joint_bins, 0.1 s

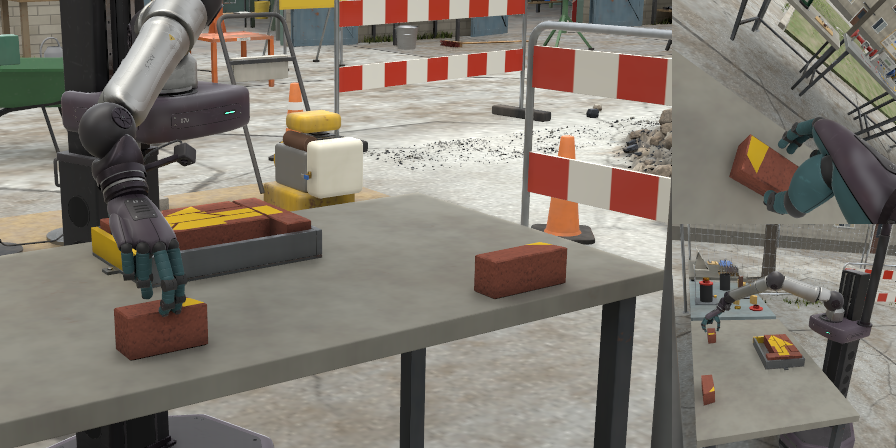R joints 34 75 -37 52 -99 -43 108, 577 -500 872, 0 0 -100, 94 -33 0, 58, tips 15 10 124, 24 83 125, 7 84 125, -10 40 66, -21 39 60. Torso joints 735. Base. Camera 1632 -1463 1340, -60 76 -25, 79 62 0

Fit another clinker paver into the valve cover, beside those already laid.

128 128 128 128 128 128 128 148 128 130 128 128 126 128 128 126 128 128 128 128 128 128 128 128 128 128 128
